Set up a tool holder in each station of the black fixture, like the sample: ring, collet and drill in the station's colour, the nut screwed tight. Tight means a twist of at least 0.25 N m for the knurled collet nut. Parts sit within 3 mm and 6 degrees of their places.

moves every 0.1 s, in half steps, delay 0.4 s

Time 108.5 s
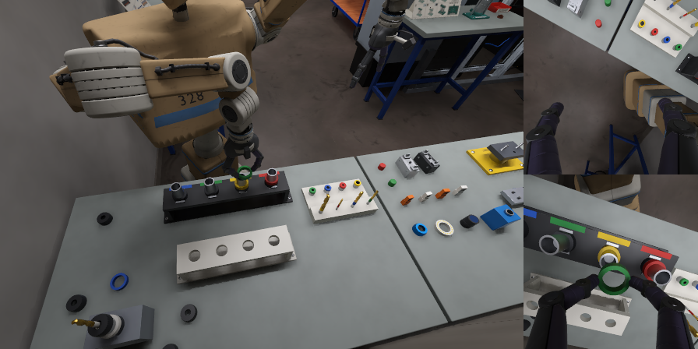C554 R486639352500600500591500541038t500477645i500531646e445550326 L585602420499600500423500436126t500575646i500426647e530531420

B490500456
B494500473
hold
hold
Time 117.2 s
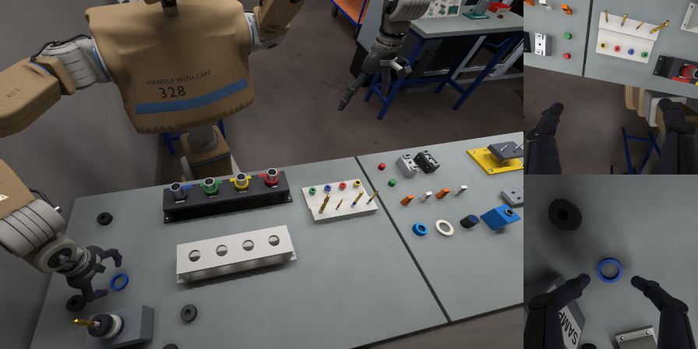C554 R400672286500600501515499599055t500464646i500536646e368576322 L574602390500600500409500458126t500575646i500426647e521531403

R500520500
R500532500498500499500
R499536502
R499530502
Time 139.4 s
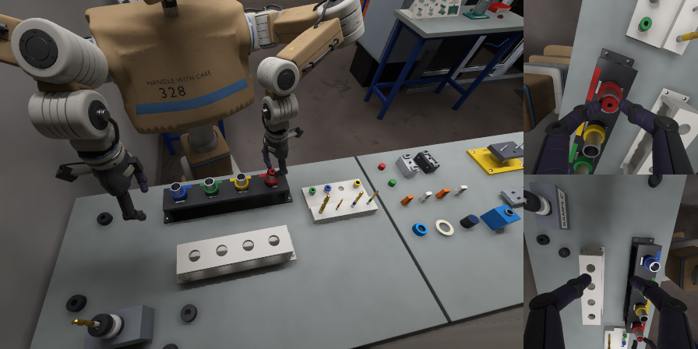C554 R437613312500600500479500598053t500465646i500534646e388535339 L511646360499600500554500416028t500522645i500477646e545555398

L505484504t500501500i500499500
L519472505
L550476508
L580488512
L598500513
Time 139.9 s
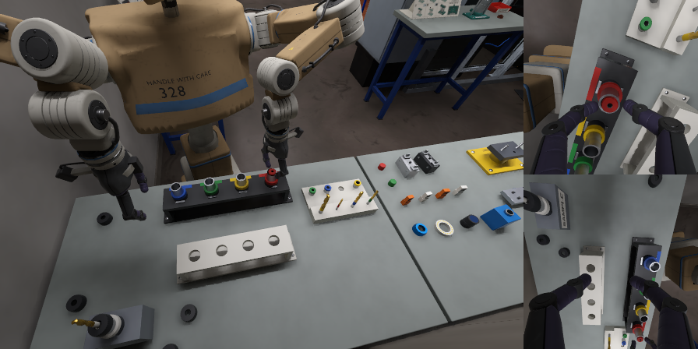C554 R437613312500600500479500598053t500465646i500534646e388535339 L511646360499600500554500416033t500525646i500475646e545554399

L608510516
L608518516500498500500e540512536
L604520515501498498500
L606522513
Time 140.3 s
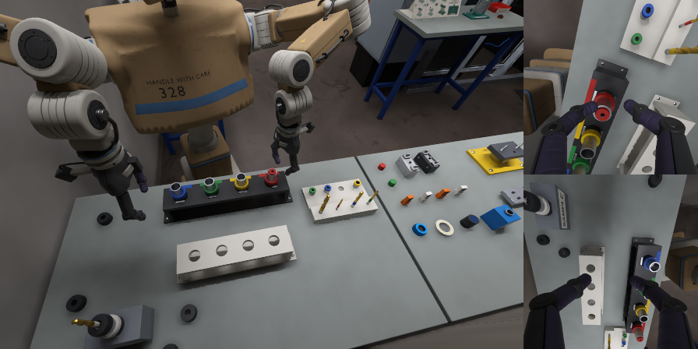C554 R436613312500600500479500598053t500465646i500534646e388535339 L524642361499600499554500416035t500526646i500475646e553553406

L606524515
L606526515
L604528515501498498500e518534509
L602530514e514540502
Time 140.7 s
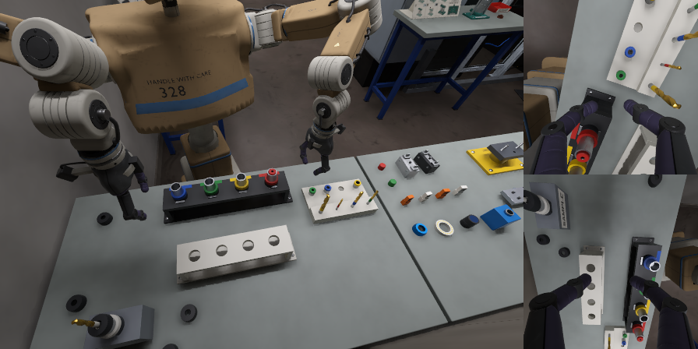C554 R437613312500600500480500598053t500465646i500534646e388535339 L547647364499600500555501416035t500526646i500475646e561556414

L602534514e512548495
L594540512e506556485
L580546510e498556477
L550548508
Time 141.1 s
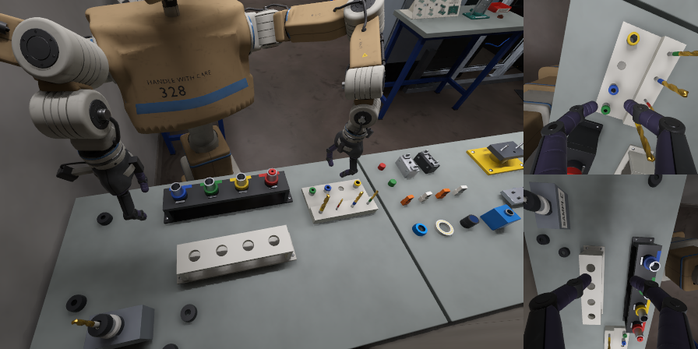C554 R437613312500600500479500598053t500465646i500534646e388535339 L567652366499600500555501417035t500526646i500475646e565561417

L520538504
L504522501499498498500
hold
hold
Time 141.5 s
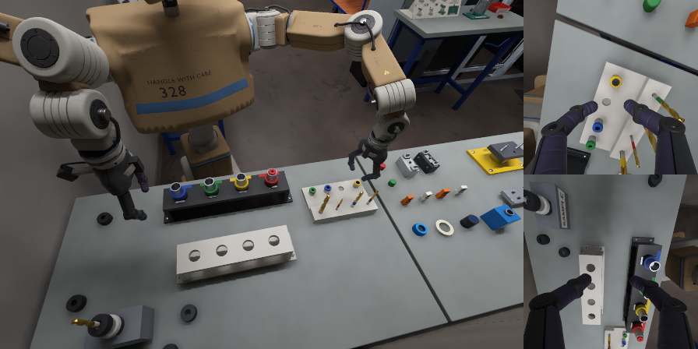C554 R437613312500600500479500598053t500465646i500534646e388535339 L588661369498600501555501417035t500526646i500475646e567572415

hold
hold
hold
L493496502
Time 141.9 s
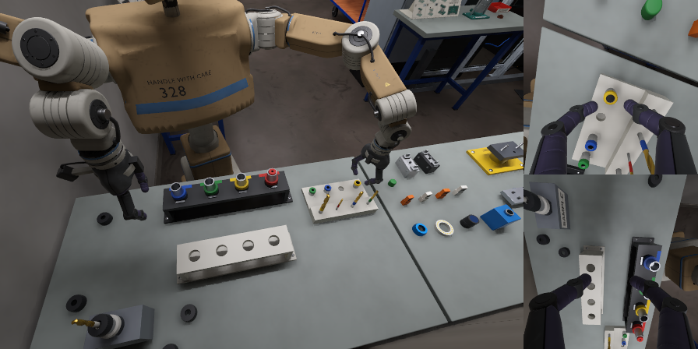C554 R437613312500600500479500598053t500465646i500534646e388535339 L591667369499600500556500417035t500526646i500475646e567576414

L491494502
hold
hold
hold
L497516503
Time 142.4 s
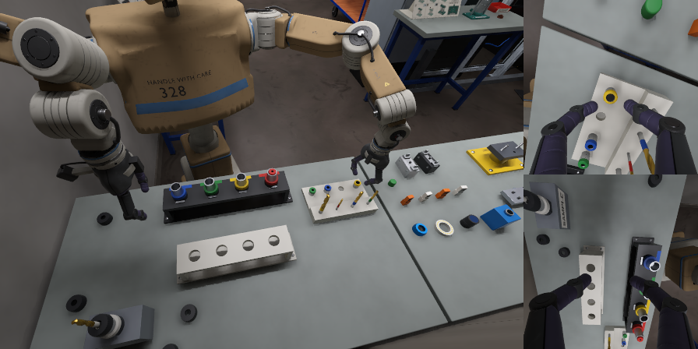C554 R437613312500600500479500598053t500465646i500534646e388535339 L591667369500600500556500417035t500526646i500475646e567575414

L497534503
L498536501e494538486
L498530501e493536488
L497516503e494522492
Le496510493
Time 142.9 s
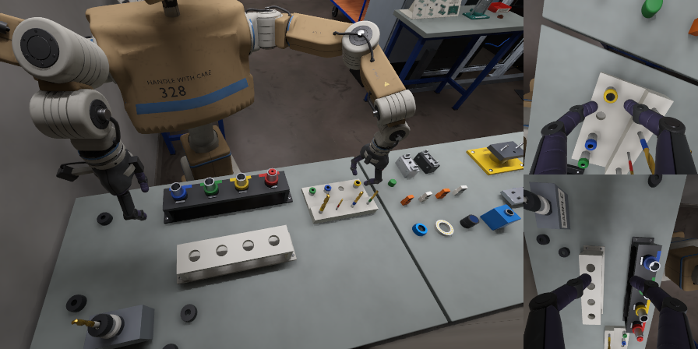C554 R437613312500600500479500598053t500465646i500534646e388535339 L591668369499600500556500417035t500526646i500475646e567576414

hold
Lt500496500i500504500
hold
Lt500496500
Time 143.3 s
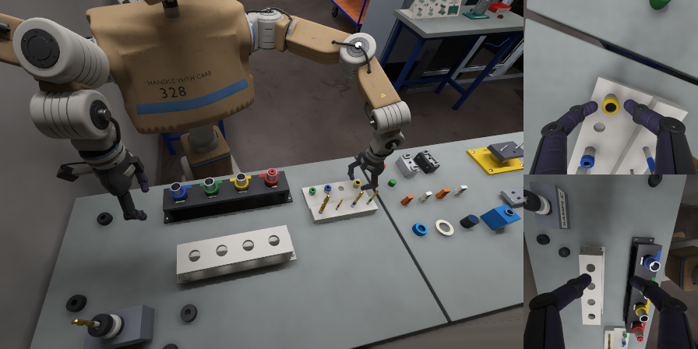C554 R437613312500600500479500598053t500465646i500534646e388535339 L591675369499600500556500417035t500526646i500475646e567582413

Lt500496500i500504500
Lt500496500i500504500
L495496503501500498500t500496500
Lt500496500i500504500
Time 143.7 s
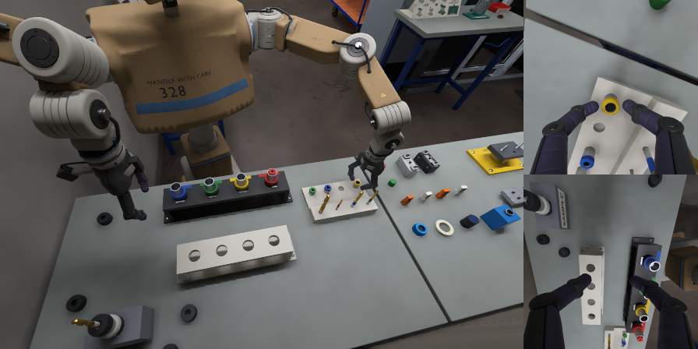C554 R437613312500600500479500598053t500465646i500534646e388535339 L591675369500600500556500417029t500523646i500477646e567582413

Lt500501500i500501500
Lt500496499i500508498
Lt500490496i500516494
Lt500485494i500522491
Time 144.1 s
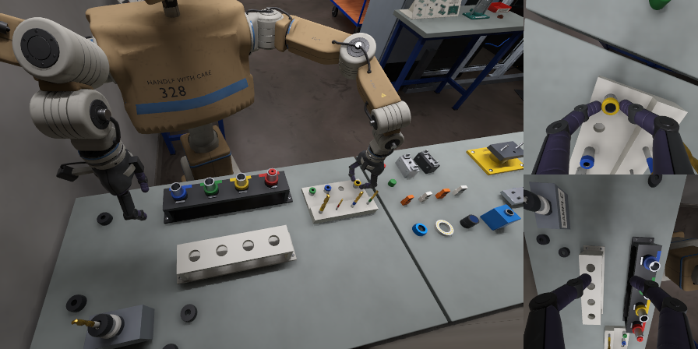C554 R437613312500600500479500598053t500465646i500534646e388535339 L591675369500600500556500417022t500519646i500481646e567582413

Lt500485494i500520491
Lt500485494i500521491
hold
hold
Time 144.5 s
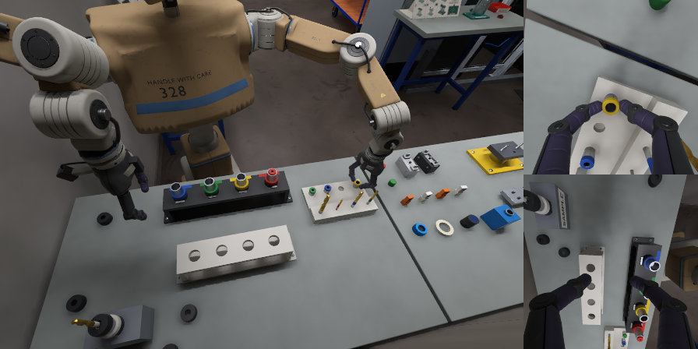C554 R437613312500600500479500598053t500465646i500534646e388535339 L591675369500600500556500417019t500518646i500483646e567582413

L498484501
L495468503
L483452501500502500500
L465440498
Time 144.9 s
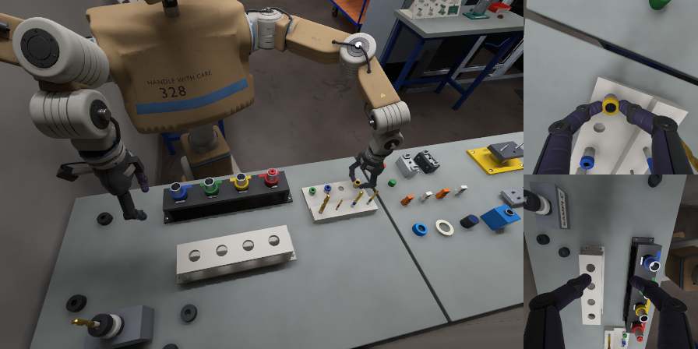C554 R437613312500600500479500598053t500465646i500534646e388535339 L591675369500600500556500417018t500517645i500483646e567582413

L443434496500504500500
L429440494500504500500
L417444491500506500500e494462500
L409448491502506501500e486460490
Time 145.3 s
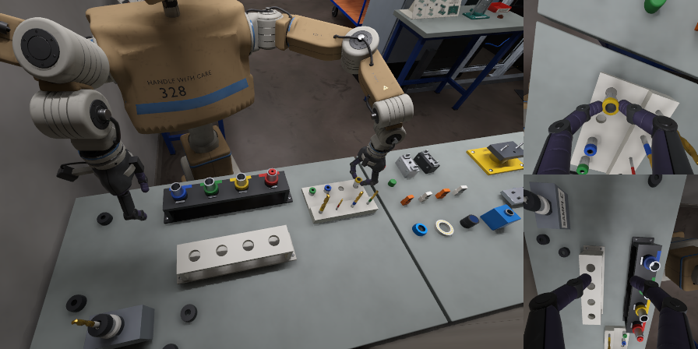C554 R437613312500600500479500598053t500465646i500534646e388535339 L589669369500600500555500417018t500517645i500483646e567579415

L405450490501506502500e480454484
L405456490501506502500e475458478
L403458491501506502500e470458475
L401460491502506501500e468464472
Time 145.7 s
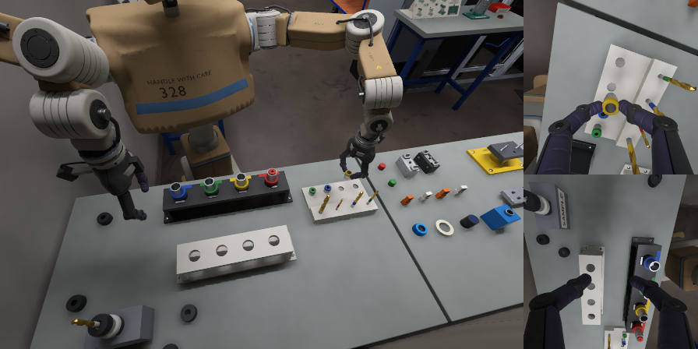C554 R437613312500600500479500598053t500465646i500534646e388535339 L572655366501600499552499415018t500517645i500483646e568568418

L401462489502506501500e464468467
L401462489501506502500e457464467
L399462488499506502500e453464466
L399464490500506500500e452472464
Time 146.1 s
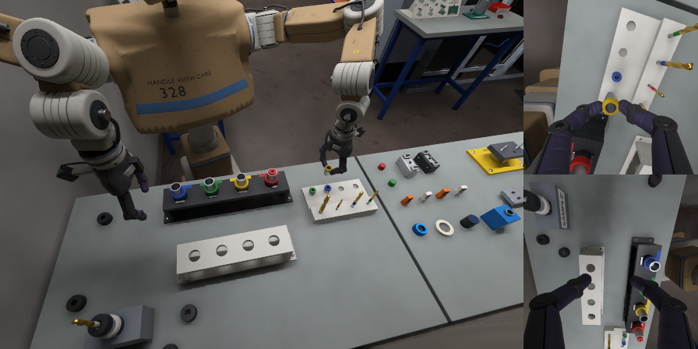C554 R437613312500600500479500598053t500465646i500534646e388535339 L551646364501600500548499412018t500517645i500483646e562559414

L399466490502506501500e449480461
L399468488501506502500e441474465
L397470488499506502500e433468466
L397472490499506502500e430474468
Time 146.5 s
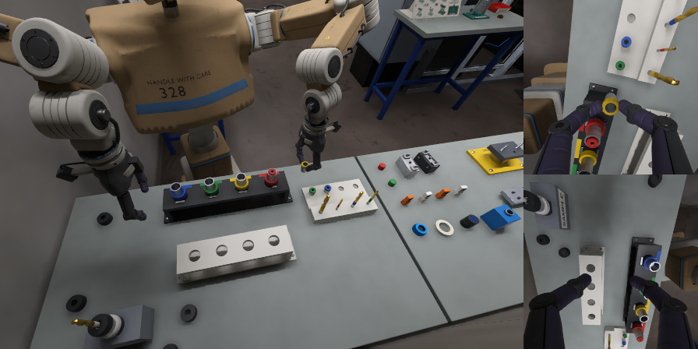C554 R437613312500600500479500598053t500465646i500534646e388535339 L533640362501600500545499410018t500517645i500483646e556553409

L395476489499506502500
L397484490499506502500
L403500489500506500500
L415516491
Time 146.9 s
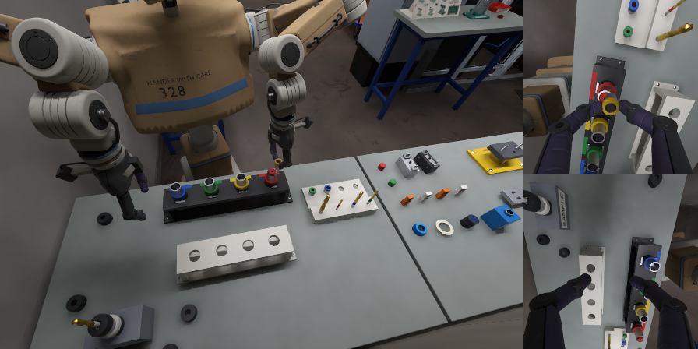C554 R437613312500600500479500598053t500465646i500534646e388535339 L512634359501600500541499409018t500517645i500483646e543546402

L449528496499502502500
L479532500
L497522503
hold
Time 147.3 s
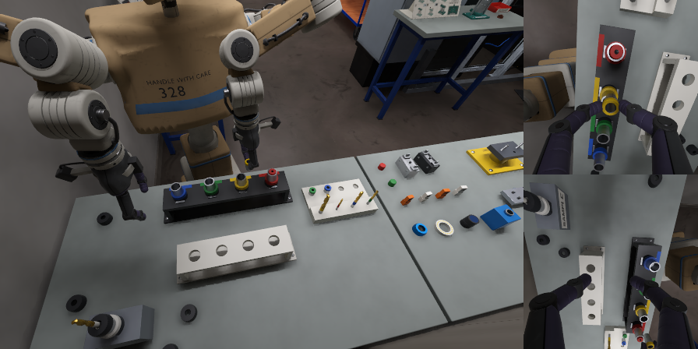C554 R436613312500600500479500598053t500465646i500534646e388535339 L490633356501600500537500407018t500517645i500483646e528545395

hold
hold
hold
hold
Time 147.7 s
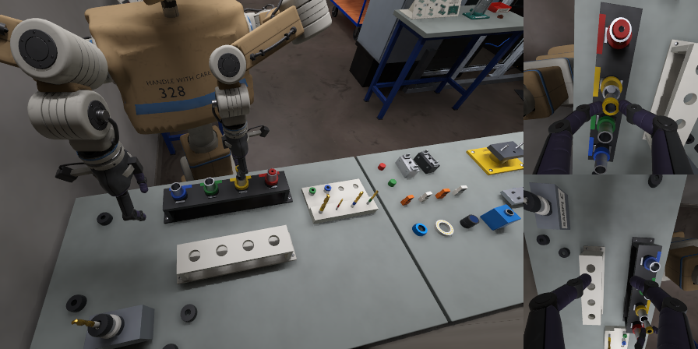C554 R437613312500600500479500598053t500465646i500534646e388535339 L485638356500600500536500407018t500517645i500483646e523549391

L503498503
L505498504
hold
hold
L501500504
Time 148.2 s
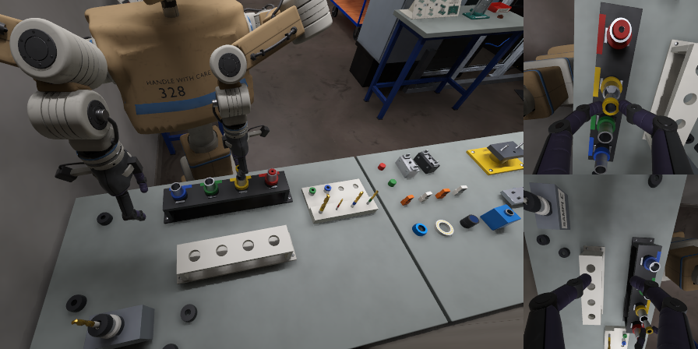C554 R436613312500600500479500598053t500465646i500534646e388535339 L486638356500600500536500407018t500517645i500483646e523549391

L501508502499500498500
L501516502499500496500
L499520502
L499522504
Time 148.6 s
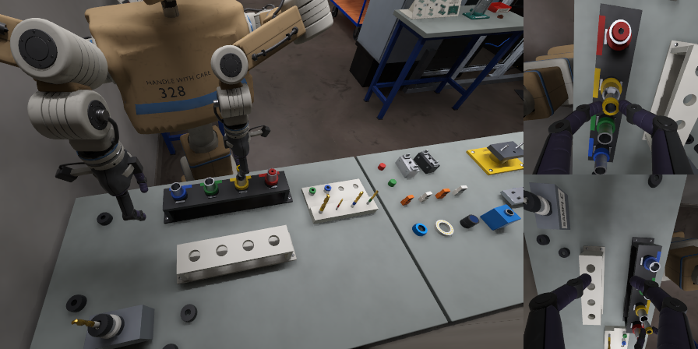C554 R436613312500600500479500598053t500465646i500534646e388535339 L486638356500600500536500407018t500517645i500483646e524549391

L499522502498500499500
L501522502
L501512504
hold
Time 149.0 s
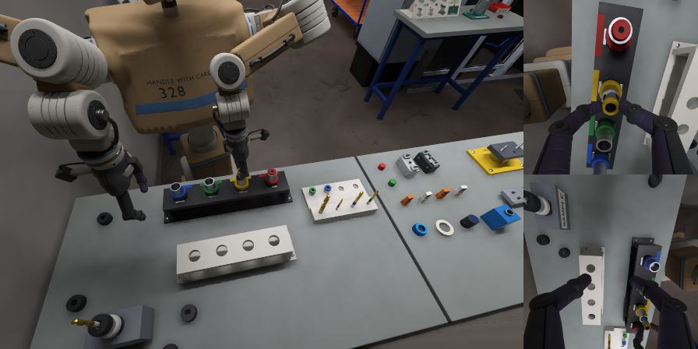C554 R436613312500600500479500598053t500465646i500534646e388535339 L486643356502600500536499407018t500517645i500483646e522552389

hold
Lt500492497i500510496
Lt500499500i500501500
Lt500502500i500498500
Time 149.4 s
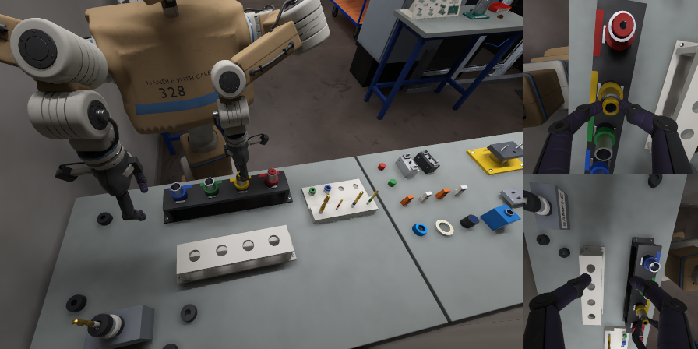C554 R436613312500600500479500598053t500465646i500534646e388535339 L486646356503600499536498407017t500517645i500484645e523554388

Lt500504500i500496500
Lt500505499i500494500
Lt500505500i500494501
Lt500503500
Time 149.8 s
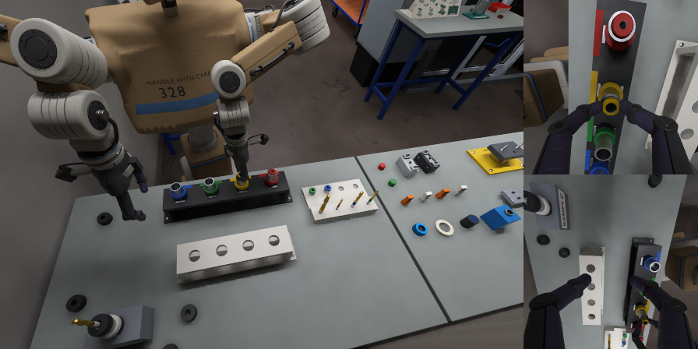C554 R436613312500600500479500598053t500465646i500534646e388535339 L486646356502600499536498407020t500520646i500483645e523554388

hold
hold
hold
L503482503t500501500i500499500
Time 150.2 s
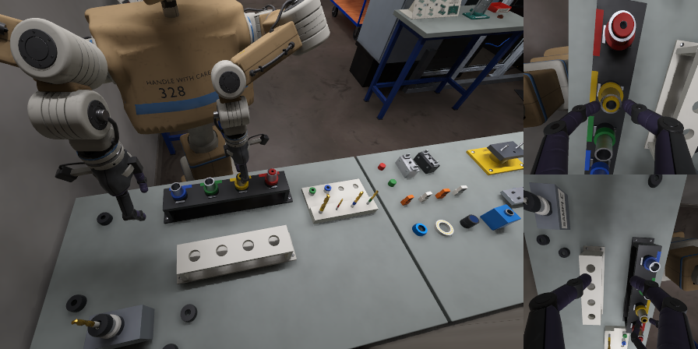C554 R436613312500600500479500598053t500465646i500534646e388535339 L486646356502600499536498407032t500525646i500476646e523554388

L512464503
L538454506i500499500
L566458510
L590470513501498502500e562478536
L600486514
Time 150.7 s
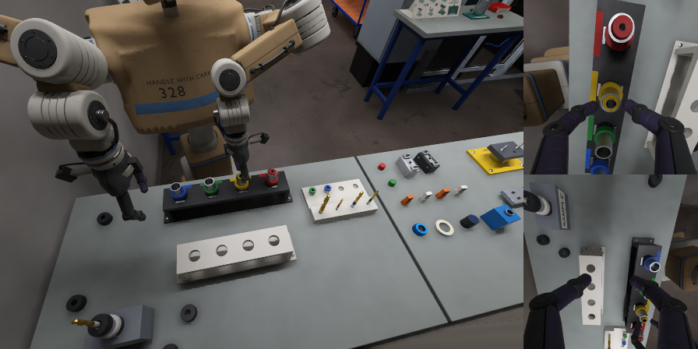C554 R436613312500600500479500598053t500465646i500534646e388535339 L487643355502600499536498407034t500525646i500475647e523552390

L604498515
L603506512500498500500
L601510512
L602514514
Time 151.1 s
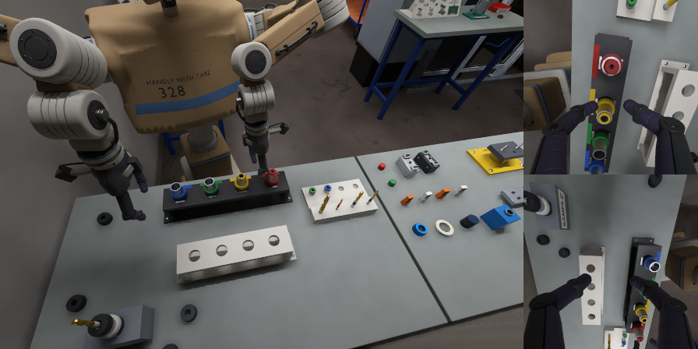C554 R437613312500600500479500598053t500465646i500534646e388535339 L504637357501600499537499407034t500526646i500475647e536547397

L602518514500498500500
L598520513
L596528513
L596536513501498498500
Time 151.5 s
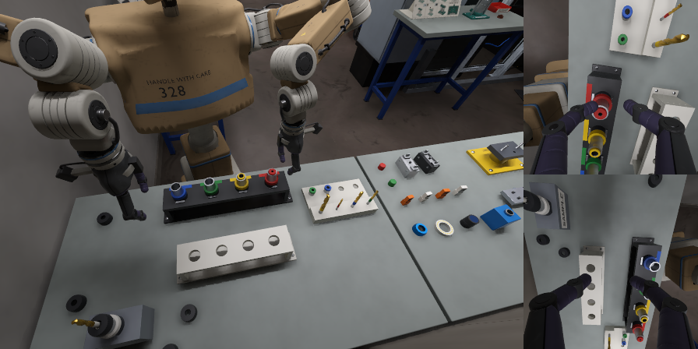C554 R437613312500600500479500598053t500465646i500534646e388535339 L527639359500600500538499407034t500526646i500475647e550549405

L590546511
L580558510500498500500e529556506
L560570509e527568501
L542576508e518568495
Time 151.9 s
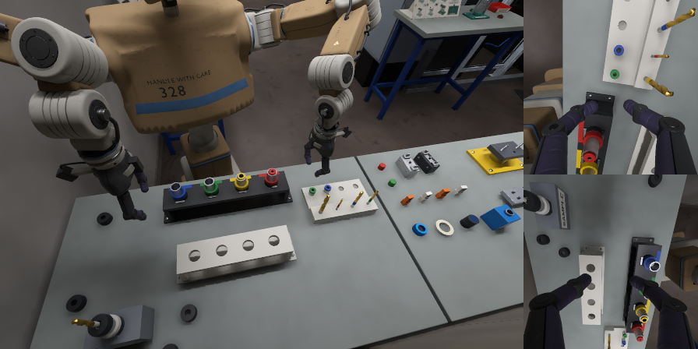C554 R437613312500600500479500598053t500465646i500534646e388535339 L548646362500600500539500408034t500526646i500475647e558554411

L520564504e510560493
L503544503499498498500e504540493
L496520501
hold
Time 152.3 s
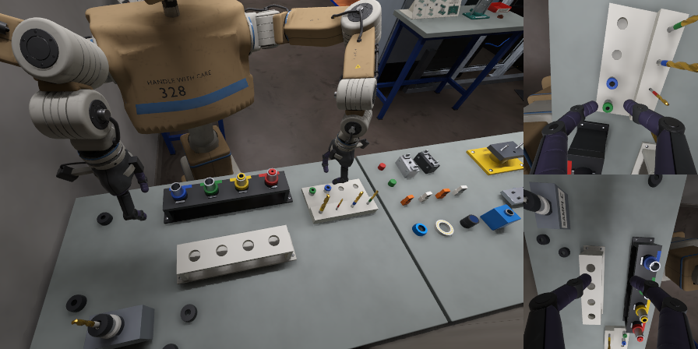C554 R437613312500600500479500598053t500465646i500534646e388535339 L562661363499600501539501408034t500526646i500475647e564567412

L498498501
hold
hold
hold
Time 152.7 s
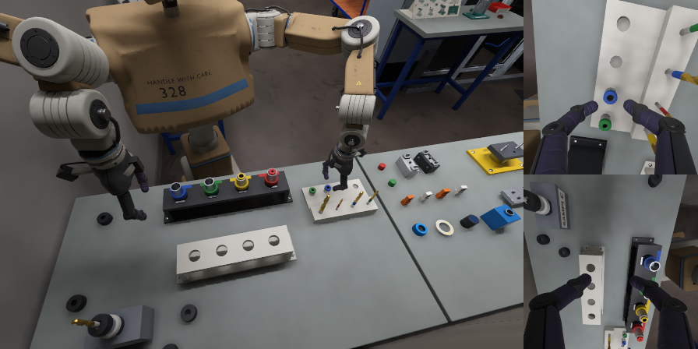C554 R437613312500600500479500598053t500465646i500534646e388535339 L563667363500600500540500408034t500526646i500475647e565572412

L496496501
L494496500
L494496500
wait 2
L499514504
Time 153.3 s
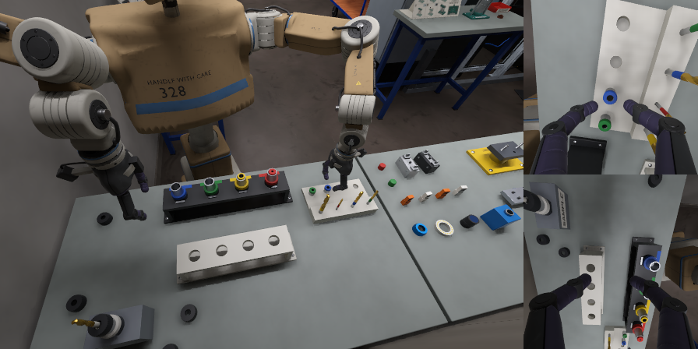C554 R437613312500600500479500598053t500465646i500534646e388535339 L563667363500600500540500408034t500526646i500475647e565572412

L501532504
L499536504
L497528503
L498516501
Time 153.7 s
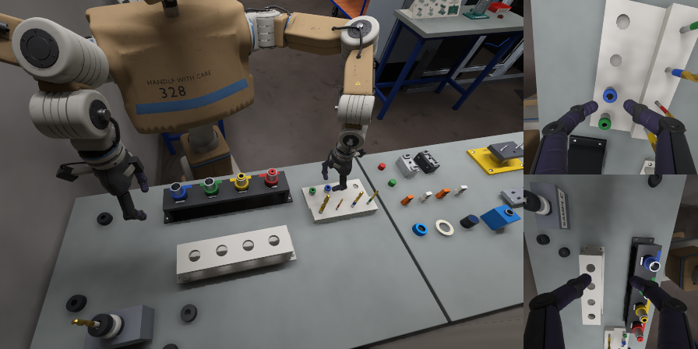C554 R437613312500600500479500598053t500465646i500534646e388535339 L562667363500600500540500408034t500526646i500475647e565573411

hold
hold
Lt500496500i500505500
hold
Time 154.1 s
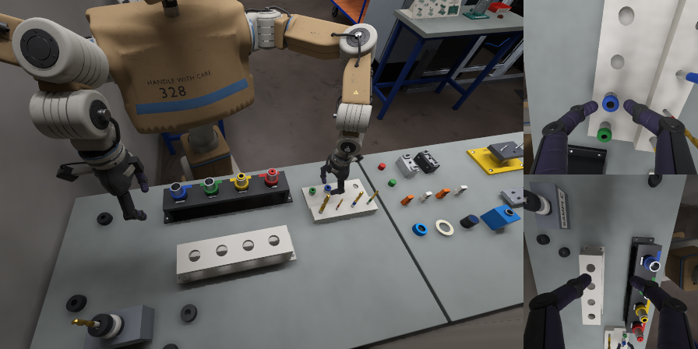C554 R437613312500600500479500598053t500465646i500534646e388535339 L563675363500600500540500408034t500526646i500475647e564577410

Lt500496500i500505500
Lt500496500i500505500
Lt500496500i500505500
Lt500496500i500505500
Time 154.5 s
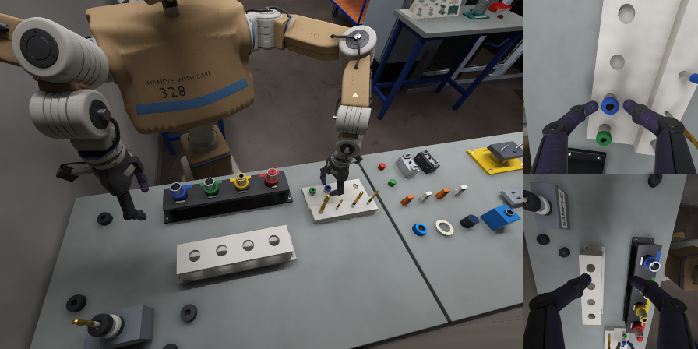C554 R437613312500600500479500598053t500465646i500534646e388535339 L563675363500600500540500408029t500523646i500478647e564577410

Lt500496501i500501500
Lt500497499i500506498
Lt500492496i500515494
Lt500487494i500523490
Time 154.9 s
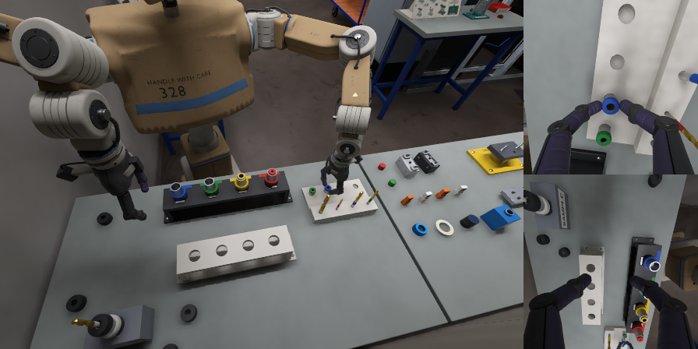C554 R437613312500600500479500598053t500465646i500534646e388535339 L563675363500600500540500408021t500519646i500482647e564577410

Lt500486494i500523490
Lt500486494
hold
hold
L498484501
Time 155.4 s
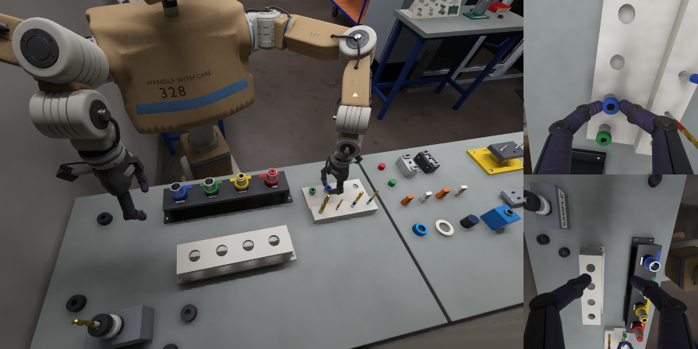C554 R437613312500600500479500598053t500465646i500534646e388535339 L563675363500600500540500408018t500518645i500483646e564577410

L497470503
L491454502
L484440498
L468430495
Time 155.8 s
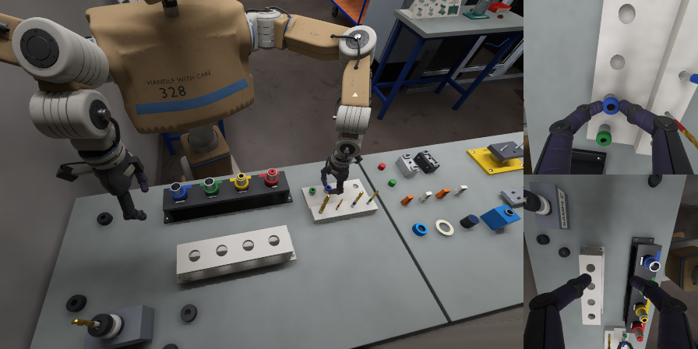C554 R437613312500600500479500598053t500465646i500534646e388535339 L563675363500600500540500408017t500518645i500484646e564576410

L450430492
L437438488
L425442485
L418450483e463466469
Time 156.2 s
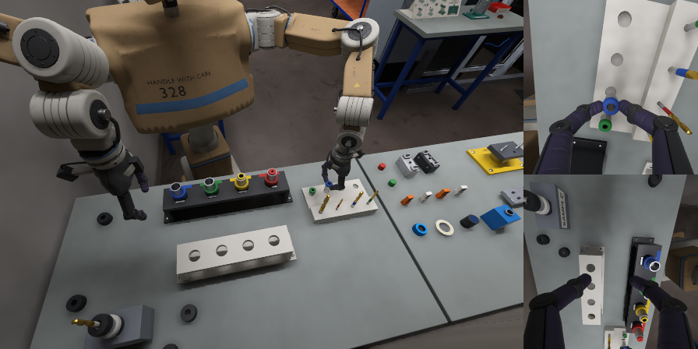C554 R437613312500600500479500598053t500465646i500534646e388535339 L561665363500600500540500408017t500518645i500484646e564570412

L412454481e452458464
L411456483e450460465
L409456483e448468464
L411456483e445466468
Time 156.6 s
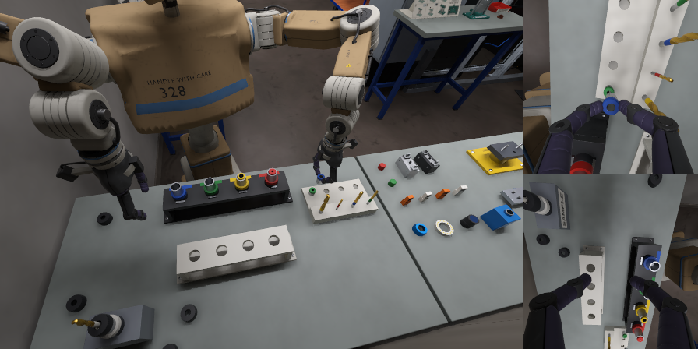C554 R437613312500600500479500598053t500465646i500534646e388535339 L547652360500600500540499408017t500518645i500484646e559562408

L413456484e440466471
L413456484
L412456481
L412458481e429470478
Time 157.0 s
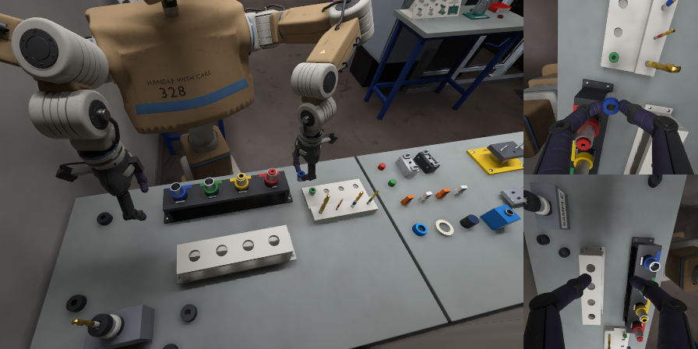C554 R437613312500600500479500598053t500465646i500534646e388535339 L528643355501600500540500408017t500518645i500484646e548554401

L411460483e424470481
L411468483e425484479
L417482485e432500477
L441502489e454510481
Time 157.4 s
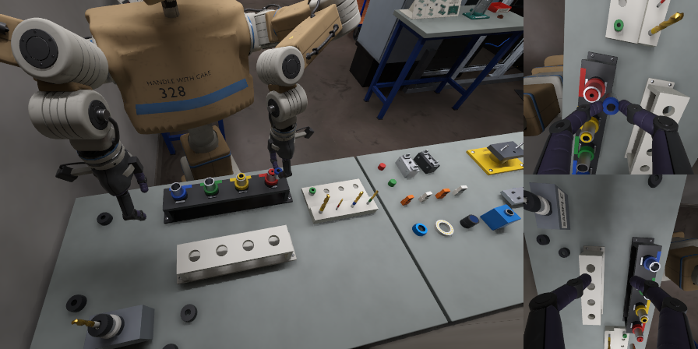C554 R437613312500600500479500598053t500465646i500534646e388535339 L512635352501600500540500408017t500518645i500484646e538550397

L470518496
L490516499
hold
hold
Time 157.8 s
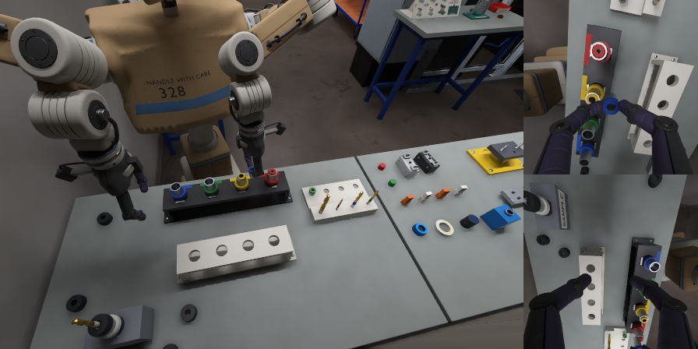C554 R436613312500600500479500598053t500465646i500534646e388535339 L493629348501600500540500408017t500518645i500484646e522545393

hold
hold
hold
hold
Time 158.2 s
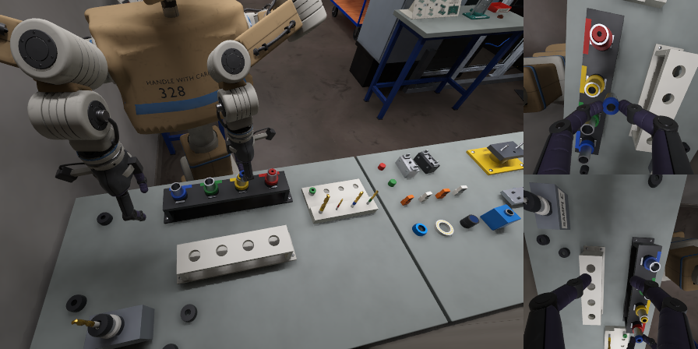C554 R437613312500600500479500598053t500465646i500534646e388535339 L489633347500600500540500408017t500518645i500484646e519547391

L505498505
hold
hold
hold
B500500497
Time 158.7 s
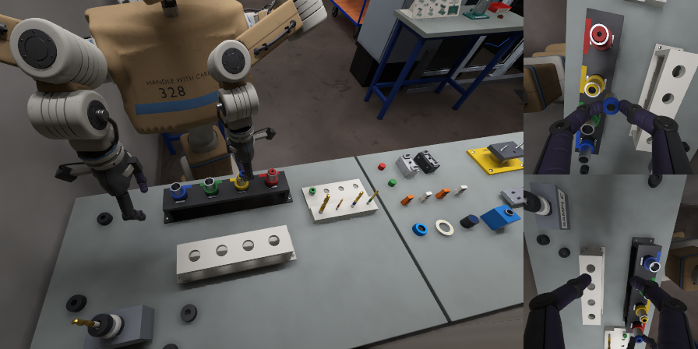C554 R436613312500600500479500598053t500465646i500534646e388535339 L489632347500600500540500408017t500518645i500484646e520547391

B498501489
B496502476
B495502463
B494503451
